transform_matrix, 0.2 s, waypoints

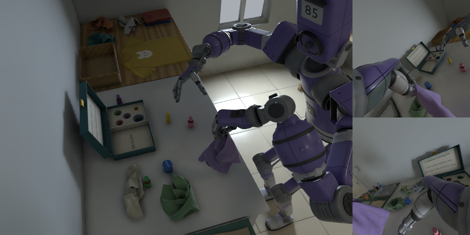R 500 -184 221, 0 86 -50, 100 0 0, 96, tips 15 -12 123, 21 106 124, 4 106 125, -13 107 122. L 488 104 298, 23 -13 -97, -82 51 -26, 0, tips 15 -40 124, 22 -50 126, 4 -42 122, -13 -47 122. Base. Camera 745 625 971, -14 -68 -72, -97 26 -5
right matrix: 0.000 1.000 0.000 0.500 0.503 0.000 0.864 -0.184 0.864 0.000 -0.503 0.221; gripper: 0.096; thumb: 0.015 -0.012 0.123; index: 0.021 0.106 0.124; middle: 0.004 0.106 0.125; ring: -0.013 0.107 0.122
left matrix: -0.526 -0.820 0.226 0.488 -0.850 0.509 -0.132 0.104 -0.006 -0.261 -0.965 0.298; gripper: 0.000; thumb: 0.015 -0.040 0.124; index: 0.022 -0.050 0.126; middle: 0.004 -0.042 0.122; ring: -0.013 -0.047 0.122
base: 0.000 0.000 0.000

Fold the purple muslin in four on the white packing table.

left matrix: -0.504 -0.823 0.263 0.498 -0.864 0.481 -0.150 0.098 -0.003 -0.303 -0.953 0.328; thumb: 0.019 -0.076 0.105; index: 0.018 -0.026 0.113; middle: 0.005 -0.037 0.120; ring: -0.013 -0.048 0.122
